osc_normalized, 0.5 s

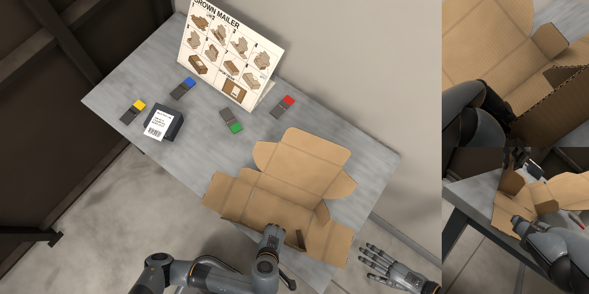R 528 -403 822, 2 11 -99, 20 97 11, 30, tips 63 100 75, 33 142 97, 6 152 102, -22 144 97. L 445 -12 851, 8 1 -100, -99 -10 -8, 0, tips 16 -37 121, 24 -50 123, 6 -50 124, -14 -42 57. Base. Camera 360 163 1827, 28 14 -95, 49 -87 1

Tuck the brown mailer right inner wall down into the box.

[-0.085, -0.003, -0.085, 0.050, -0.016, -0.066, 0.41, -0.012, 0.009, -0.004, 0.000, 0.000, 0.000, 0.000, 0.000, 0.000, 0.000, 0.000, 0.000, 0.002, 0.011, 0.084, -0.049, -0.007, -0.231, 1.00, 0.000, 0.000, 0.000, 0.000, 0.000, 0.000, 0.000, 0.000, 0.000, 0.000, 0.000, 0.000, 0.000, 0.000, 0.000]
